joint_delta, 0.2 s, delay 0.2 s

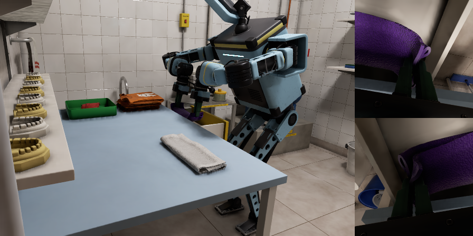R joints 103 48 -90 133 60 -91 87, 398 -191 766, 18 -7 -98, 3 100 -7, 6. L joints 111 17 -98 118 -115 91 -78, 400 27 767, 20 6 -98, 0 100 6, 7. Torso joints 339. Base. Camera 1093 1146 1129, -44 -85 -28, -89 46 3

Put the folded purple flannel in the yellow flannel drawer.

R461472449451416522510499 L462477451448440479501501 T499
